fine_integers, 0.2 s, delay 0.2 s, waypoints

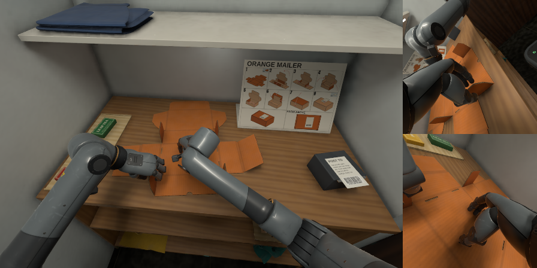R 564 58 19, 0 6 -100, 92 38 2, 66, tips 16 6 123, 27 89 124, 6 89 124, -16 91 121. L 447 167 71, 26 1 -96, -7 100 -1, 26, tips 17 -26 124, 25 -68 125, 6 -68 125, -15 -69 121. Base. Head 0 46. Camera 128 0 598, 70 0 -72, 0 -100 0
56432,5753,1892,-17229,-25817,-752,6637,1619,600,12331,2743,8907,12434,560,8865,12427,-1650,9055,12116,44682,16735,7147,-1072,28729,26,2565,1678,-2564,12379,2538,-6752,12470,560,-6805,12462,-1453,-6883,12133,0,0,0,-11,7990

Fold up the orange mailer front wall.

56329,5654,482,-17354,-25751,-774,7113,1726,264,12361,2726,8951,12417,560,8955,12479,-1685,9093,12122,44800,16728,6453,-938,28746,-1,1994,1678,-2909,12278,2539,-6511,12421,560,-6768,12457,-1478,-6661,12133,-2,0,3,-75,8024
